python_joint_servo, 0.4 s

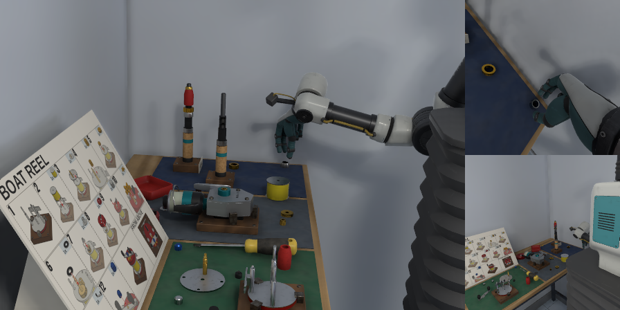R joints 13 14 89 -19 -84 61, 470 -413 852, 0 0 -100, 45 -89 0, 38, tips 15 20 124, 23 73 126, 6 73 125, -10 40 66, -22 39 59. Torso joints 396. Base. Camera 368 1145 1334, 15 -94 -31, -98 -17 4
arm.servo_j([0.234, 0.249, 1.557, -0.323, -1.466, 1.069])
arm.gripper.move(0.038)
arm.move_thumb(0.015, 0.020, 0.124)
arm.move_index(0.023, 0.073, 0.126)
arm.move_middle(0.006, 0.073, 0.125)
arm.move_ring(-0.010, 0.040, 0.066)
arm.move_little(-0.022, 0.039, 0.059)
torso.move(0.396)
base.move(0.000, 0.000, 0.000)

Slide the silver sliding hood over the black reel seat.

arm.servo_j([0.236, 0.247, 1.543, -0.330, -1.459, 1.075])
arm.move_little(-0.021, 0.039, 0.059)
